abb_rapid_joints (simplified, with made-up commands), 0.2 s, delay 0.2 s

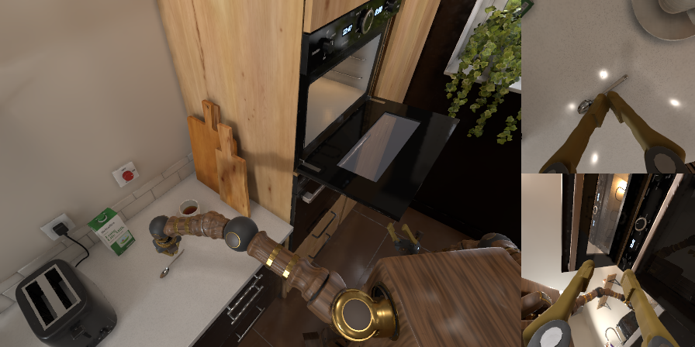R joints 52 30 60 74 -113 106 72, 413 -123 926, 37 48 79, 56 56 -60, 44. L joints 111 45 -47 44 -139 58 -39, 389 766 954, 14 11 -98, 56 -83 -1, 0. Torso joints 433. Camera -158 437 1901, 69 -3 -72, -8 -100 -4
T_ROB_R: MoveAbsJ [51.9,29.9,59.6,74.1,-112.6,105.7,72.2], v10, fine, tool0;
T_ROB_R: g_MoveTo 43.8;
T_ROB_L: MoveAbsJ [110.7,44.9,-46.7,43.7,-138.8,58.3,-39.4], v10, fine, tool0;
T_ROB_L: g_MoveTo 0.0;
Set_torso [433.3];

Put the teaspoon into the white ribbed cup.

T_ROB_R: MoveAbsJ [51.9,30.0,59.6,74.2,-112.6,105.7,72.2], v10, fine, tool0;
T_ROB_L: MoveAbsJ [110.7,41.1,-49.9,49.8,-135.4,52.0,-27.4], v150, fine, tool0;
T_ROB_L: g_MoveTo 15.0;
